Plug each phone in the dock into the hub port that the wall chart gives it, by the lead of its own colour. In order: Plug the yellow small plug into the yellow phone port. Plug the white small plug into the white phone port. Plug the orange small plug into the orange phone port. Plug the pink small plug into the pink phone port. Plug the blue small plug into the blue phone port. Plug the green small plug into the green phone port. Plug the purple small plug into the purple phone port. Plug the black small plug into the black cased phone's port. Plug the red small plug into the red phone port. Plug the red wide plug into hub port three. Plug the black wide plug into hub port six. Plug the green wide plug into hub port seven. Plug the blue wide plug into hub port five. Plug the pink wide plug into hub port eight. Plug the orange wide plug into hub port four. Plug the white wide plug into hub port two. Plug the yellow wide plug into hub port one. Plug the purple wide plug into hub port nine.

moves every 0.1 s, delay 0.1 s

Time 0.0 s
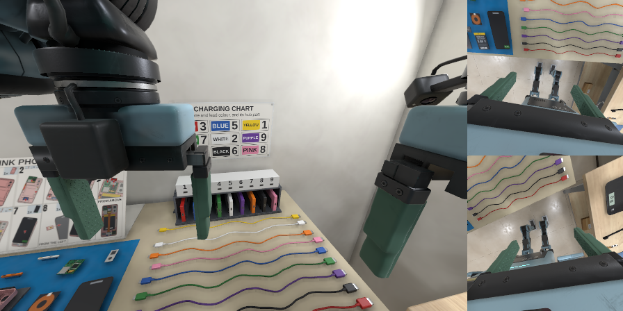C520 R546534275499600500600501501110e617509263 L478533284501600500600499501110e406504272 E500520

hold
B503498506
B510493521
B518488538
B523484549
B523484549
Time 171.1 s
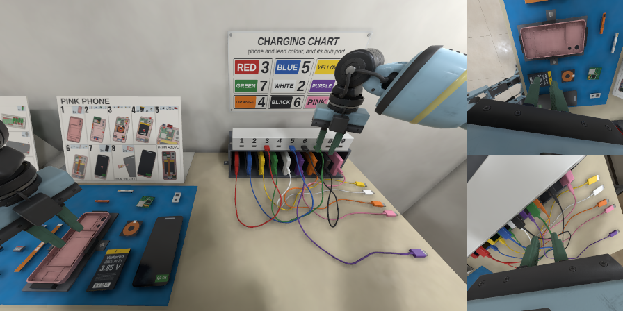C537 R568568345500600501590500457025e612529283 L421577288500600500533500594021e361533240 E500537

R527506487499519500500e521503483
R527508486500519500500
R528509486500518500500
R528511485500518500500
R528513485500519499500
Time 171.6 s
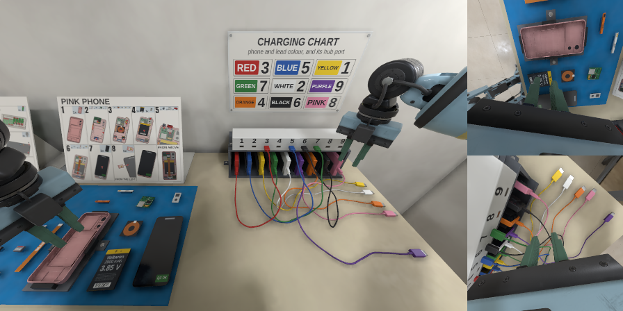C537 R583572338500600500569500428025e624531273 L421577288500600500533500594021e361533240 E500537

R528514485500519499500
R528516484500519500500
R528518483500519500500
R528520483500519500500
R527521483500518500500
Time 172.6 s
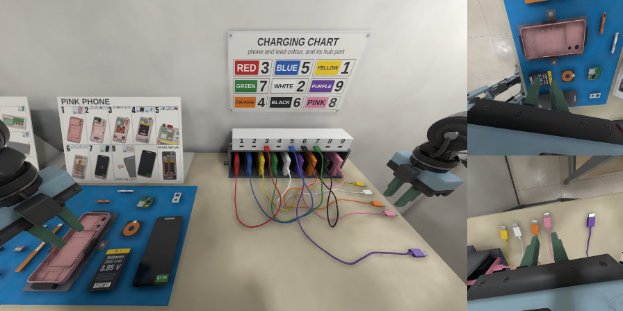C537 R614594321500600500505500400025e642542249 L421577288500600500533500594021e361533240 E500537

R502515499
R500506500
hold
hold
hold
hold
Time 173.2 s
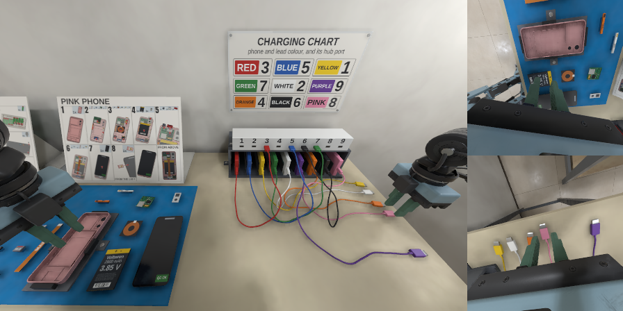C537 R616600319500600500499500400025e642543247 L421577288500600500533500594021e361533240 E500537

R500508499
R499515499
R500516499
R500512500
R500507500
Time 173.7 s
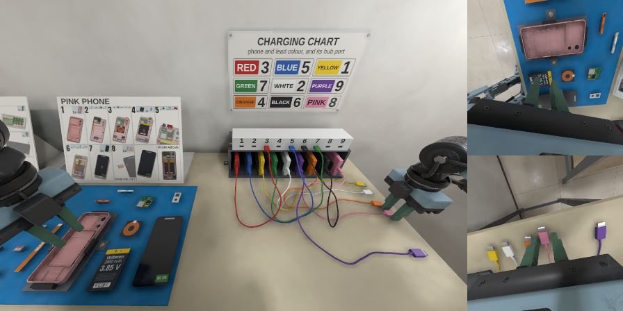C537 R616606319500600500500500400025e642544247 L421577288500600500533500594021e361533240 E500537

hold
hold
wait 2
R500502500500500500475
hold
hold
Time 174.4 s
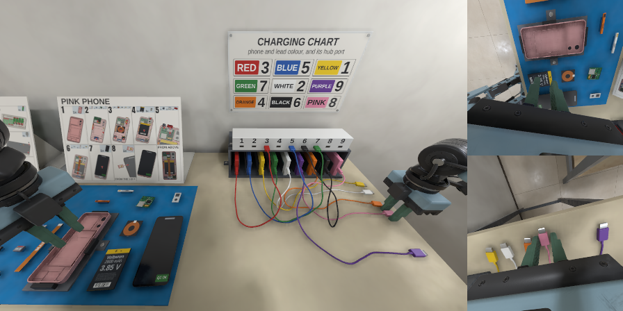C537 R616606319500600501499501400016e643544247 L421577288500600500533500594021e361533240 E500537

hold
R500494499
R499480500499499500500
R497469504500494500500
R493468509500488500500
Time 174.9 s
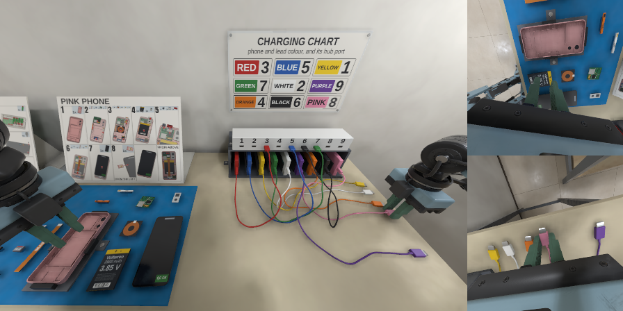C537 R616603319500600500500500400016e642543246 L421577288500600500533500594021e361533240 E500537

R490471512500484500500
R490476513500482500500
R490479513500481500500
R490480513499481500500
R490480513500482500500e491488514
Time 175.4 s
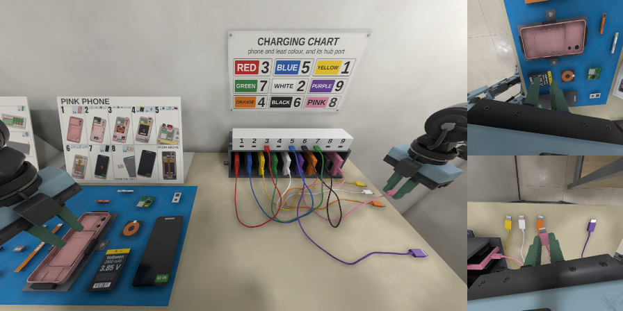C537 R611588325500600500530500404016e639539253 L421577288500600500533500594021e361533240 E500537

R490481513500482501500
R490482513500482501500
R490484513500482500500
R490485513500482500500
R490486513500482500500
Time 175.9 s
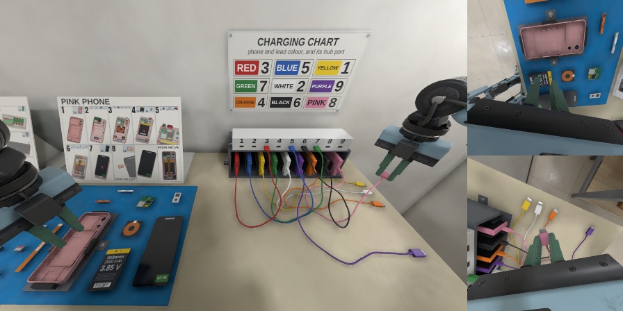C537 R606578332500600500560500420016e634535261 L421577288500600500533500594021e361533240 E500537

R490488513500482500500
R489490513500482500500
R490492513500482500500
R490493513500482500500
R490496513500482500500
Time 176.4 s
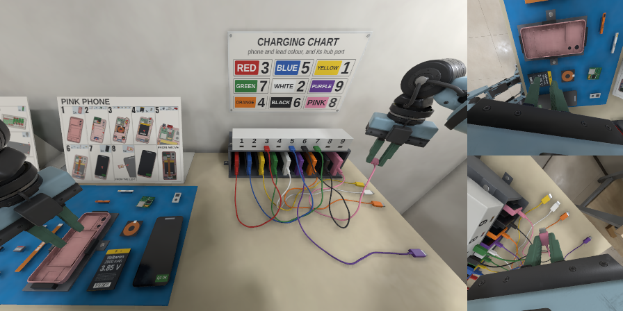C537 R600571339500600500584500446016e628532269 L421577288500600500533500594021e361533240 E500537

R490498513500482500500
R490499513500482501500
R490500513500482501500
R490500512500482500500
R491500512501483500500e489495509
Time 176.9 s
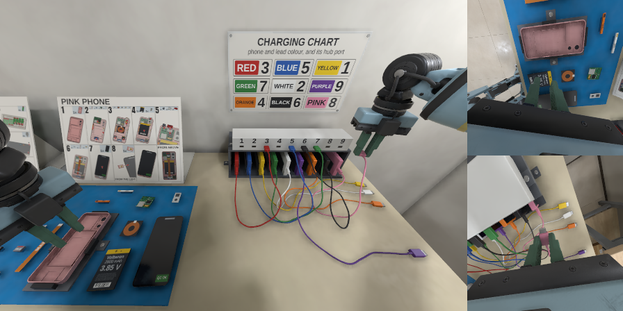C537 R594570346500600500598500478016e621531276 L421577288500600500533500594021e361533240 E500537

R493500510501486500500
R495500506500491500500
R497500503500495500500
R499500502
hold
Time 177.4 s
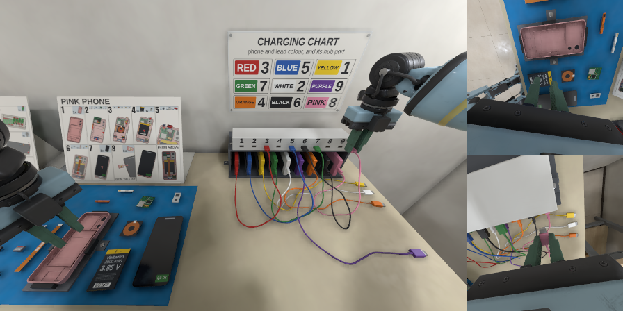C537 R591570351500600500600500500016e617530279 L421577288500600500533500594021e361533240 E500537

hold
hold
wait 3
R490503501
R481506503
R478509505
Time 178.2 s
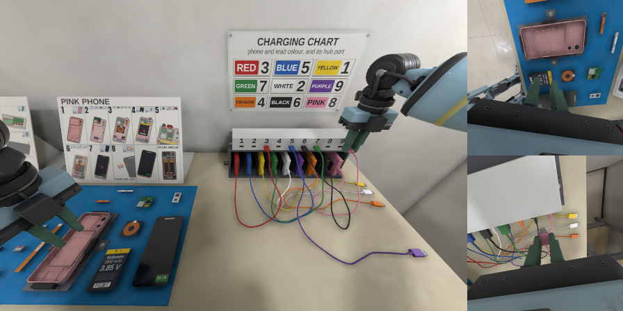C537 R588571351500600500600500500016e616530280 L421577288500600500533500594021e361533241 E500537

R481510507
R487509508
R492507509
R496504509
R499502510
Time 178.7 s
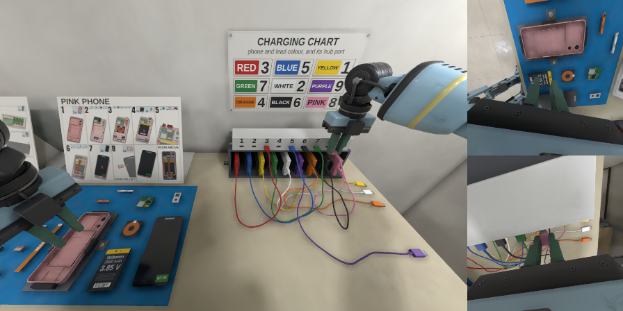C537 R580575356500600500600500500016e609532285 L421577288500600500533500594021e361533240 E500537

R500500510
R500500509
R500501511
R500501512
R500501512502500500500
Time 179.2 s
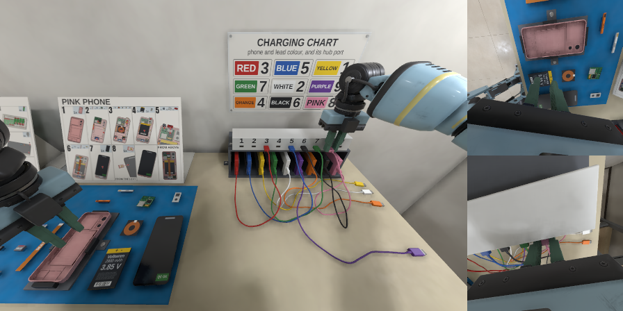C537 R580575359500600498600500500016e605532288 L421577288500600500533500594021e361533241 E500537

R500501509
R500501505
R500501503
R500501503
R500501503
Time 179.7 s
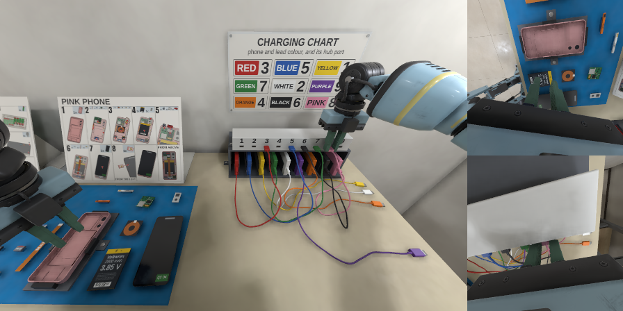C537 R580575359500600499600500501016e605532288 L421577288500600500533500594021e361533241 E500537

hold
hold
R500501503501500500510
R500501503501500500509
hold
hold
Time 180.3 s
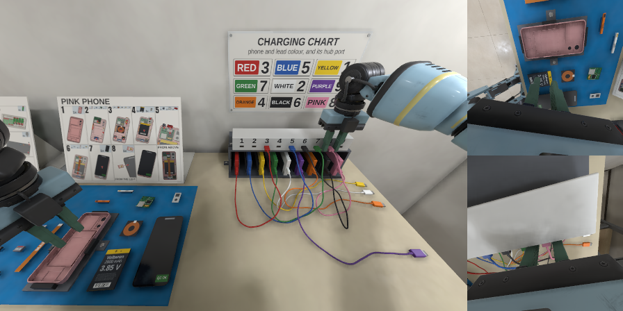C537 R580576360500600500600500500025e605532287 L421577288500600500533500594021e361533240 E500537

R500493495
R501481488500501500500
R504477483500506500500
R508483482500513500500
R512492484500517500500
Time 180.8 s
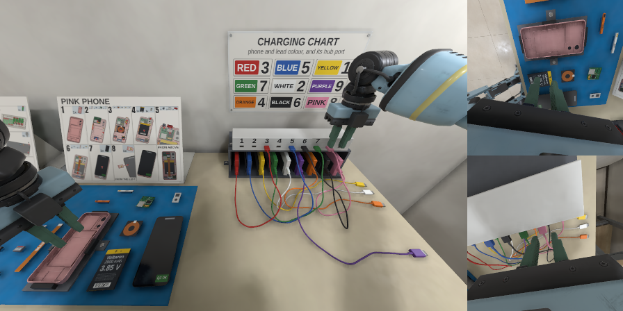C537 R581569354500600500600500494025e609529285 L421577288500600500533500594021e361533240 E500537

R513499487500518500500
R513502489500519500500
R512503489500519500500
R512503489499519500500
R512503490499519500500e511498489
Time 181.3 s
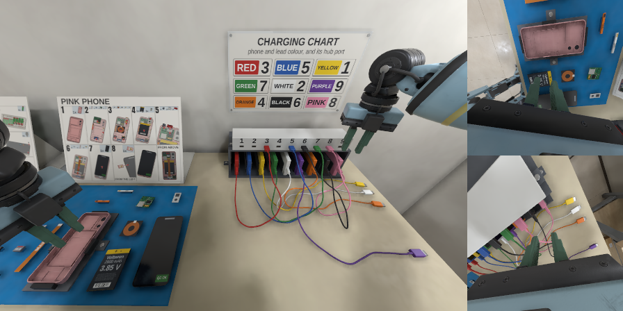C537 R588568347500600500591500460025e618529278 L421577288500600500533500594021e361533240 E500537

R512504490500519500500
R512504490500518500500
R513506489500518500500
R513508490500519499500
R512509490500519499500
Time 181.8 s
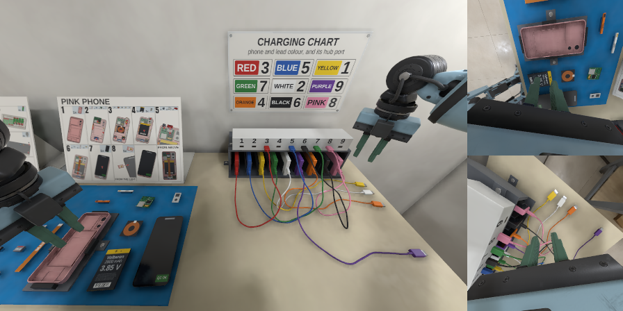C537 R596572341500600500569500427025e625531271 L421577288500600500533500594021e361533240 E500537

R512510490500519500500
R512511490500519500500
R512513490500518500500
R513514490500518500500
R513516490500519500500
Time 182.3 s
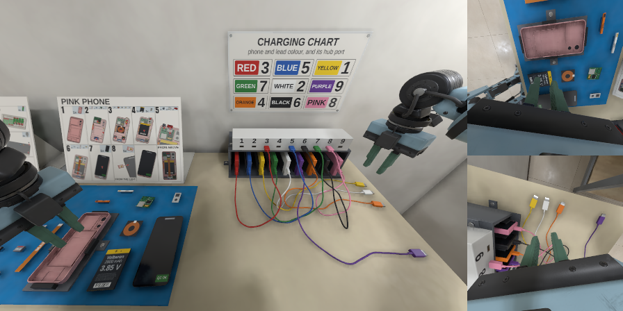C537 R602577336500600500542500409025e630533266 L421577288500600500533500594021e361533240 E500537

R512517490500519500500
R512519490500518500500
R512519490500518500500
R512519491500519500500
R512521491500518499500e508505489
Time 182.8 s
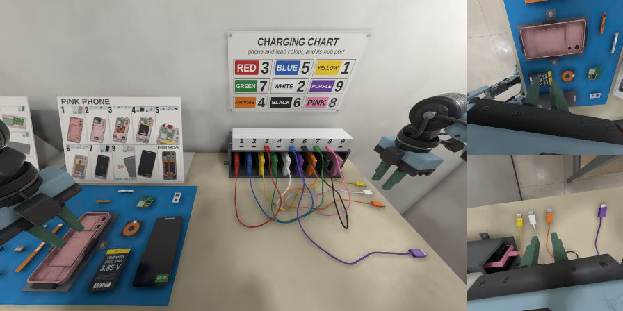C537 R609587331500600500507500400025e636538259 L421577288500600500533500594021e361533240 E500537

R512525491500517499500e507506489
R508525493500513500500e505506492
R504522497
R501514500500501500500
R500507500
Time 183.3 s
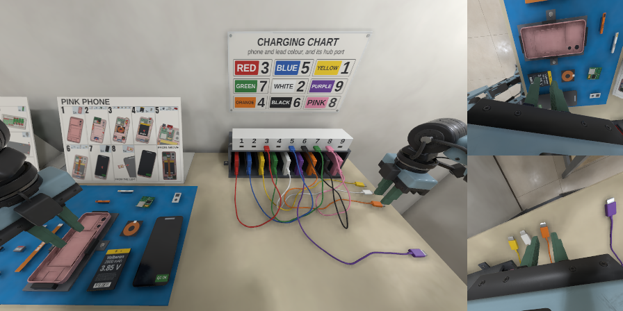C537 R613600328500600500485500401025e638541255 L421577288500600500533500594021e361533240 E500537

hold
hold
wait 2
R500508500
R500515499
R500516499
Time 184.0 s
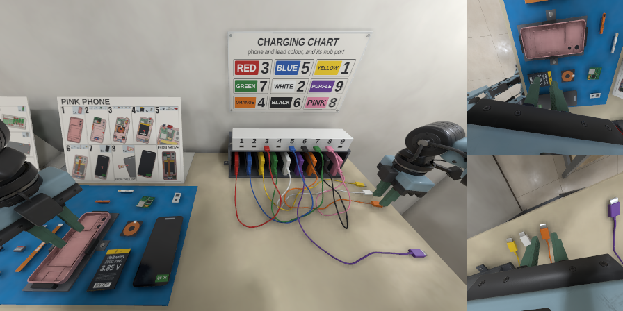C537 R613602328500600500485500401025e639542255 L421577288500600500533500594021e361533240 E500537

R501512500
R500507500
hold
hold
hold
